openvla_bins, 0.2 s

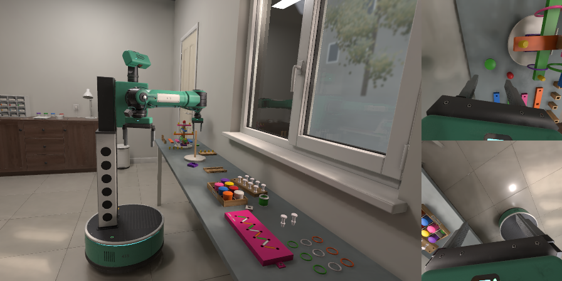R -325 13 1062, -5 98 18, -100 -5 0, 110. L -135 -101 2298, -5 98 18, -100 -3 -9, 62. Base. Camera 494, 6 -98 -19

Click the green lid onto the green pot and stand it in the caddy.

128 128 128 128 128 128 255 128 162 136 128 128 128 144 128 128 128
